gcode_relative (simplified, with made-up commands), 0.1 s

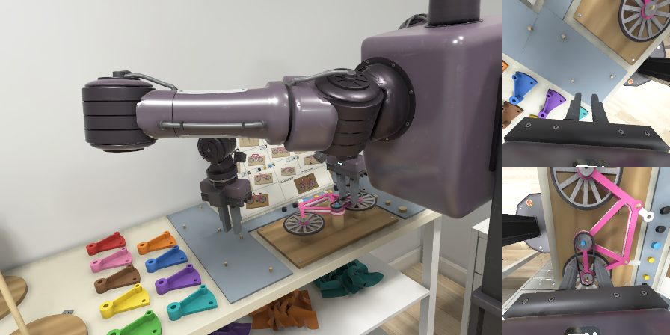R 364 -70 890, 0 0 -100, 100 3 0, 32. L 390 281 930, 0 0 -100, -89 -45 0, 19. Base. Camera -305 587 1376, 81 -44 -37, -52 -84 -13

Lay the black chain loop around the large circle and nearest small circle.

T1 G91 G1 X0.2 Y0.8 Z1.0 A-1.3 B0.1 C0.3 S0.3
